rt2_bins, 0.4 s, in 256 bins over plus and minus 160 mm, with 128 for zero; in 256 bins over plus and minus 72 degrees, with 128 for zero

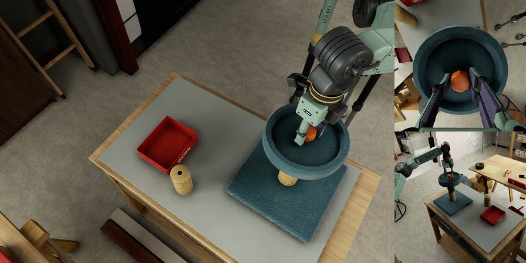R 788 -113 309, 0 0 -100, -88 48 0, 37. Camera 1209 -169 922, -46 -26 -85, -38 92 -8

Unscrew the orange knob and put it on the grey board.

0 128 129 128 128 128 210 255
